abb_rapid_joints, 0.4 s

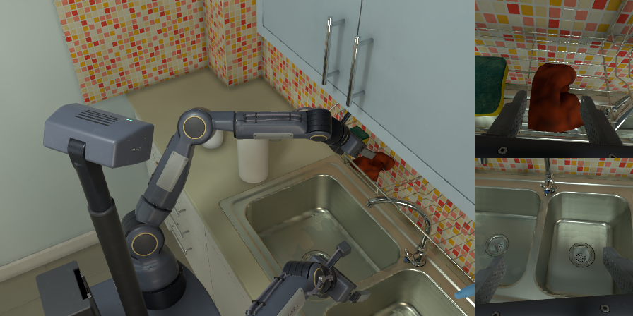R joints -72 -12 -56 125 -57 31 36, 450 -197 275, 69 15 -71, 21 -98 0, 109. L joints -8 41 26 61 -63 52 41, 713 99 355, 74 0 -68, 0 -100 0, 60. Torso joints 575. Base. Camera -65 -723 1339, 31 66 -68, 89 -45 -4
T_ROB_R: MoveAbsJ [-72.2,-12.2,-55.5,125.0,-56.8,30.6,35.8], vmax, fine, tool0;
T_ROB_R: g_MoveTo 109.0;
T_ROB_L: MoveAbsJ [-7.6,40.8,25.6,61.0,-62.6,52.2,40.6], vmax, fine, tool0;
T_ROB_L: g_MoveTo 59.6;
Set_torso [575.3];
Set_base [0.0,0.0,0.0];

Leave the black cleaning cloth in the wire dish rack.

T_ROB_R: MoveAbsJ [-72.2,-12.1,-55.7,125.0,-56.7,30.4,35.7], vmax, fine, tool0;
T_ROB_L: MoveAbsJ [-8.7,23.1,24.0,86.8,-65.1,47.8,54.5], vmax, fine, tool0;
Set_base [0.0,-0.1,0.0];
